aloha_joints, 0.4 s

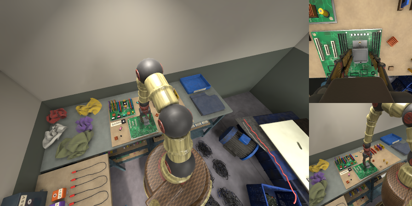R joints 15 26 43 96 0 15 5, 490 -119 67, -1 0 -100, -35 -94 0, 61. Torso joints 412. Base. Camera 37 144 1044, 46 -37 -81, -63 -78 0
[0.256, 0.460, 0.745, 1.672, 0.008, 0.266, 0.091, 0.46, 0.412, 0.000, 0.000, 0.000]

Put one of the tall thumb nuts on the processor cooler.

[0.329, 0.371, 0.732, 1.739, 0.002, 0.300, -0.171, 0.30, 0.412, 0.000, 0.000, 0.000]
